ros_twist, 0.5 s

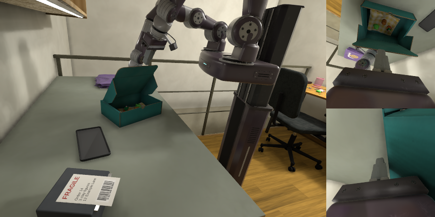R 543 -36 69, 29 6 -95, -69 70 -17, 0. L 420 87 286, 33 -31 -89, 69 72 1, 0. Base. Camera 347 888 413, -3 -92 -40, -100 -1 9

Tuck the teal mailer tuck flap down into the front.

right_twist: {linear: {x: 0.000, y: 0.000, z: 0.000}, angular: {x: 0.00, y: 0.00, z: 0.00}}
right_gripper: {position: 0.000}
left_twist: {linear: {x: -0.003, y: -0.002, z: 0.002}, angular: {x: 0.01, y: 0.00, z: -0.01}}
left_gripper: {position: 0.000}
cmd_vel: {linear: {x: 0.000, y: 0.000}, angular: {z: 0.000}}
